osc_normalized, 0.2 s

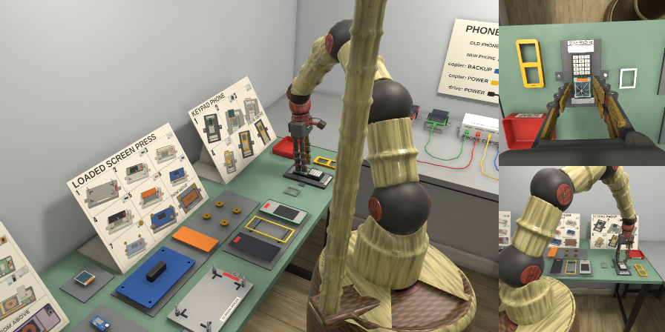R 657 -93 908, -12 -9 -99, -64 77 1, 48. Base. Camera -558 570 1749, 80 -29 -53, -34 -94 0

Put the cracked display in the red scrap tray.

[-0.004, 0.002, -0.040, 0.000, 0.000, 0.000, 0.27, 0.000, 0.000, 0.000]
